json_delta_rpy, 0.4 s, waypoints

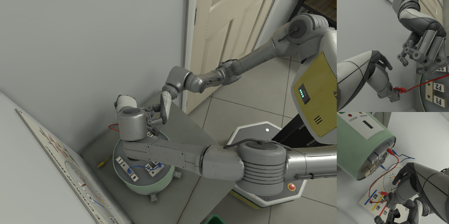R 730 -92 1006, 99 16 -1, -16 98 -14, 14, tips 16 29 122, 18 72 124, 6 47 80, -11 44 71. L 785 -120 1020, 43 -10 -90, 22 97 -1, 38, tips 13 -14 128, 16 -89 129, 6 -47 80, -11 -44 71. Base. Camera 682 291 1820, -7 -44 -90, -98 21 -2

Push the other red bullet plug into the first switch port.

{"right": {"position": {"x": 41.7, "y": 15.5, "z": -8.5}, "rotation": {"roll": 1.5, "pitch": 1.8, "yaw": -16.1}, "grip": 0.13, "thumb": {"thumb_x": 0.0, "thumb_y": 0.5, "thumb_z": -0.7}, "index": {"index_x": -0.4, "index_y": -0.8, "index_z": -0.1}, "middle": {"middle_x": -0.1, "middle_y": 0.0, "middle_z": 0.1}, "ring": {"ring_x": 0.0, "ring_y": 0.2, "ring_z": -0.3}}, "left": {"position": {"x": 0.1, "y": 0.5, "z": 0.0}, "thumb": {"thumb_x": 0.1, "thumb_y": 0.1, "thumb_z": 0.0}, "index": {"index_x": 0.1, "index_y": 0.0, "index_z": -0.8}, "middle": {"middle_x": 0.6, "middle_y": 0.5, "middle_z": -0.1}, "ring": {"ring_x": 0.0, "ring_y": 0.0, "ring_z": 0.1}}, "base": {"forward": -0.1, "left": 0.0, "turn_left": 0.0}}
